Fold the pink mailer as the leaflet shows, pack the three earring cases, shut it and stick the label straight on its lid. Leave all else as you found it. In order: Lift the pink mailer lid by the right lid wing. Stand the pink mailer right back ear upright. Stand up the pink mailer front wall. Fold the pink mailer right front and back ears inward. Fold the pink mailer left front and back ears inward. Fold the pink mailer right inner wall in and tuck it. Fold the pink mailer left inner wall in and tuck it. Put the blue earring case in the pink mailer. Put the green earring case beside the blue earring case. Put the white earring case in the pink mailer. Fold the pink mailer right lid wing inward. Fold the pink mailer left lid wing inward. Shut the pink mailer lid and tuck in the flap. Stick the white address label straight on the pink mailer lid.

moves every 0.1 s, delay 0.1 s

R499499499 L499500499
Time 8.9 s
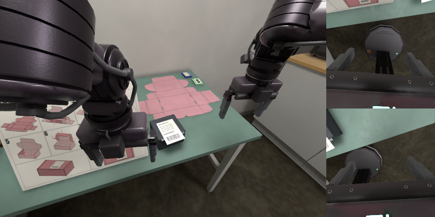C541 R560575329500600500600500507110e594496260 L477574291500600500600500507110e404505273 E495540

R499498499 L499498499
R500494499e499495502 L499494499e500495501
R500489499e499489502 L500489498e500490501
R499484498e499485502 L500485498e500485501
R499480498e499482502 L500481499e500482501
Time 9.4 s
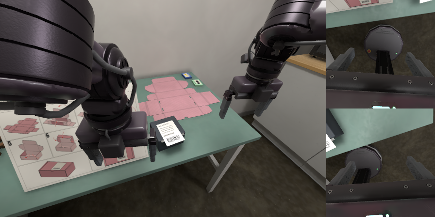C541 R560575329500600500600500507110e593496260 L477573291500600500600500507110e404505272 E495540

R499476499e498479501 L499477499e501479500
R500475499e497478501 L499475499e501478499
R500477499e498479501 L499477499e501479500
R499478499e498479502 L500478499e501480500
R499480499e499480502 L500481499e500481501
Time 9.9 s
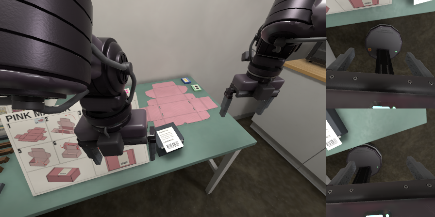C541 R560573329500600500600500507110e593495260 L477572291500600500600500507110e404504272 E495540

R500480499e499480502 L499481499e500481501
R500480498e499480502 L499479499e500480501
R499480498e499480502 L500479498e500480501
R499479499e499480502 L500480498e500480501
R499480499e499480503 L499481499e500481501
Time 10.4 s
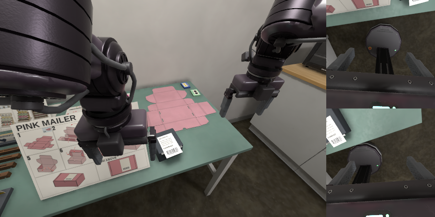C541 R560573329500600500600500507110e593495260 L477572291500600500600500507110e404504272 E495540

R499479499e499480502 L499480499e500480501
R499479499e498479502 L499479499e500480500
R500480498e499480502 L500480499e500480501
R500480498e499480502 L500480498e500481501
R499479499e499480502 L499480498e500481501
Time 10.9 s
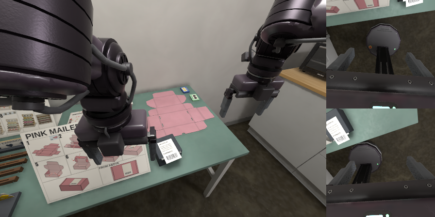C541 R560573329500600500600500507110e593495259 L477572291500600500600500507110e404504272 E495540

R499478499e498480502 L499479499e500480501
R499480499e499480502 L499480499e500481501
R499480499e499480502 L499480499e500480501
R500480498e499480502 L500480498e500480501
R500479498e499480502 L500480498e500480501
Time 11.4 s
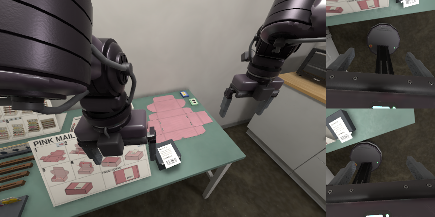C541 R560573329500600500600500507110e593495259 L477572291500600500600500507110e404504272 E495540

R499481498e499480503 L499481498e500481501
R499485499e501482504 L499485499e500483503
R499490499e501488504 L499491499e500488503
L499496499
hold
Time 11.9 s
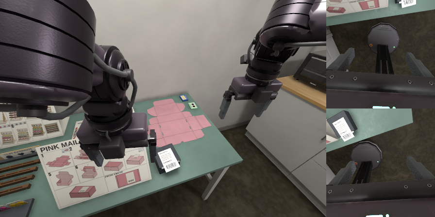C541 R560575329500600500600500507110e594496260 L477574291500600500600500507110e404505273 E495540

hold
hold
hold
hold
R501498499
R504497501501501501500
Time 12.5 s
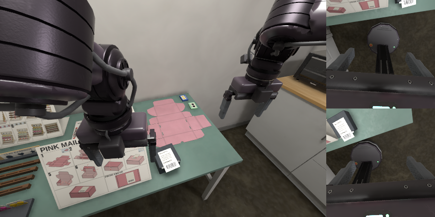C541 R560575329500600500600500507110e594496260 L476574291500600500600500507110e404505272 E495540

R508496503502501502500
R513495505504502503500
R519495508505503505500
R525494509505503506500
R530495510506503507500
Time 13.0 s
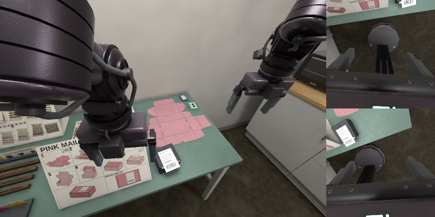C541 R569573333492599507600508503110e601500256 L476574291500600500600500507110e404505272 E495540

R534497511507504507500
R538500510508505508500
R541504509508504509500
R542510507508504509500
R541517506507504509500
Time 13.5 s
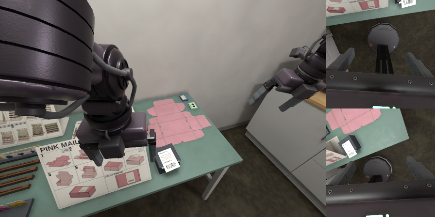C541 R591575339477595523597524498110e614513247 L476574291500600500600500507110e404505272 E495540

R539525506507503509500
R536533506507502508500e522544495
R531540506506502507500e519547499
R526547507505500505500e515549503
R521553508505498503500e511551507
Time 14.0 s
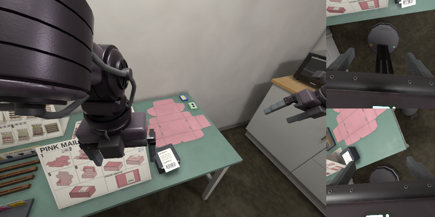C541 R610595344463586534592539499110e625538245 L476574291500600500600500507110e403505272 E495540

R515558509505496500500e506550511
R510561509504493497500e501548516
R504562509502490493500e497547522
R497563509500487490500e491547527
R490558511500484489500e487542531
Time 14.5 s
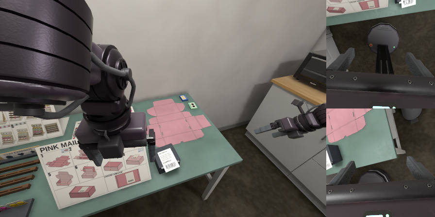C541 R615629350464587533593533516110e625564255 L476574291500600500600500507110e403505272 E495540

R484555509498482488500e484534534
R480548509498479487500e481529535
R477540509498477487500
R476533508497476487500
R476525509497476487500
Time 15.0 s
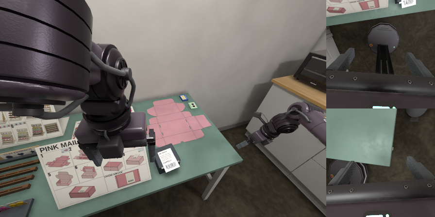C541 R605656356475596515584514553110e615579272 L476574291500600500600500507110e403505272 E495540

R478519509497477487500
R481513508497478488500
R483507507497480489500
R486503507498483490500
R489501506498486492500
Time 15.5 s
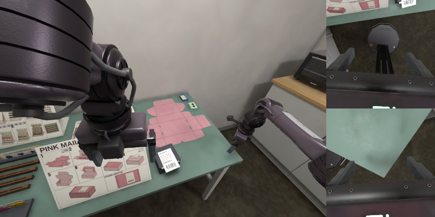C541 R595663361492600503557502582110e604581287 L476574291500600500600500507110e404505272 E495540

R492500504498488494500
R494499503499492495500
R496498502500495497500
hold
hold
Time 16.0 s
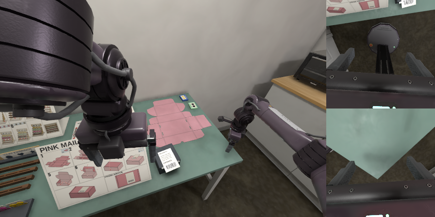C541 R593663363500600500545500589110e600580291 L476574291500600500600500507110e404505272 E495540

hold
hold
hold
R498498497
hold
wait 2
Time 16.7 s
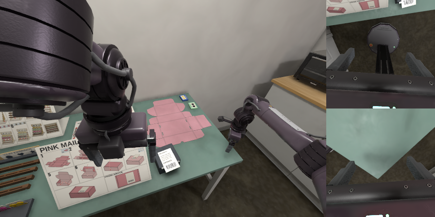C541 R592663363500600500545500589110e600580291 L476574291500600500600500507110e404505272 E495540

hold
L500500499500499500500
L500501500501497500500
L500502501501496500500
L501503502501495499500
L502504503501493499500
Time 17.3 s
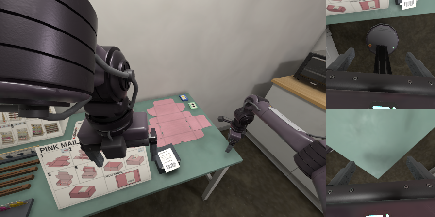C541 R592663363499600500545500589110e600580291 L477575292500600501599500513110e404505273 E495540

L502505504501491500500
L502506505501489500500
L503507506501488499500
L504508506502486498500
L504509507502485498500
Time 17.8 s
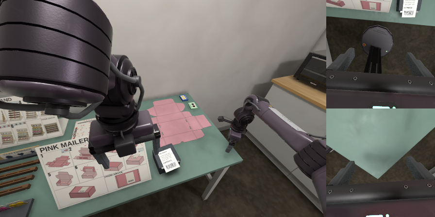C541 R592663363499600500545500589110e600580291 L479578296501600503594498535110e405507276 E495540

L505510508502484499500
L506511508502482499500
L507512508502480498500
L507512509502479497500
L507514510502478497500
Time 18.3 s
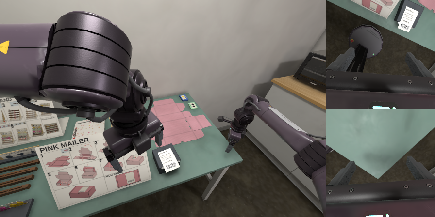C541 R592663363499600500545500589110e600580291 L483585301502600507575494566110e409510282 E495540

L508515510502477496500
L509516509502476496500
L509516509502474496500
L510517509502473495500
L511518509502472494500
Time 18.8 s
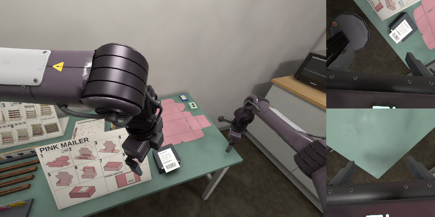C541 R592663363500600500545500589110e600580291 L489594307505599512535487593110e413516288 E495540

L511519509502471494500
L511520508501471493500
L513520507501470492500
L513520507501469492500
L513521506501468491500
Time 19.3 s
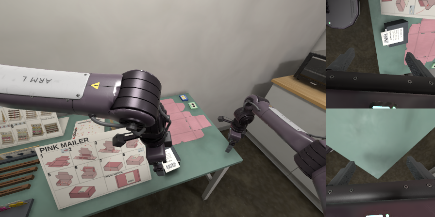C541 R592663363500600500545500589110e600580290 L496606312510598518476485596110e417525295 E495540

L514521505500467490500
L514521504500467490500
L514521503500467489500
L515521502499467488500
L515521501498467488500
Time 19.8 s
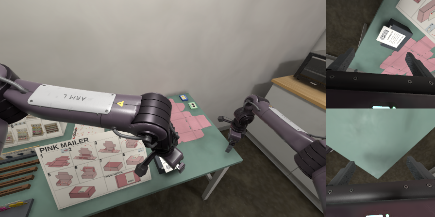C541 R592663363500600500545500589110e600580290 L505618315516596525422497562110e423536300 E495540

L515521500498466487500
L516520499498466486500
L516519498498466486500e512520506
L515519497497467485500e512520505
L515519496497467485500e510520503
